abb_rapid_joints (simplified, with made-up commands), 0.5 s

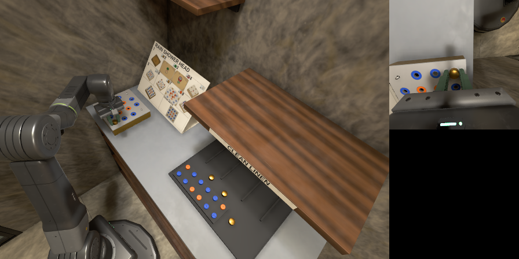R joints -46 32 71 0 77 146, 473 334 65, 0 0 -100, -99 17 0, 25. Torso joints 290. Base. Camera 216 -278 803, 52 32 -79, 63 -77 10
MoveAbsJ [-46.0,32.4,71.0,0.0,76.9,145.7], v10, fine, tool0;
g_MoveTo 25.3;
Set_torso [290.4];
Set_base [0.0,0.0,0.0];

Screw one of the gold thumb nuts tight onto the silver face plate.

MoveAbsJ [-46.0,32.4,70.9,0.0,76.9,146.0], v10, fine, tool0;
g_MoveTo 40.0;
